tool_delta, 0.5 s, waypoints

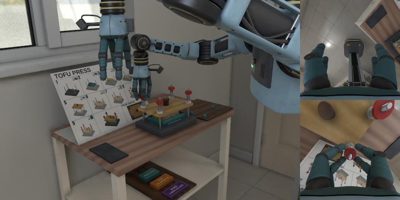R -42 344 1126, 0 100 0, -29 0 -96, 22, tips 19 -18 131, 19 19 131, -19 19 131, -19 -19 131. L -89 142 705, 0 100 0, 10 0 99, 112, tips 19 66 131, 19 -66 131, -19 -66 131, -19 66 131. Base. Camera 489, -1 31 95, 100 3 0

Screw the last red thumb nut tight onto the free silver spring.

R500500500500499373499t500500500m500501500r500500500 L500500500 B500500500
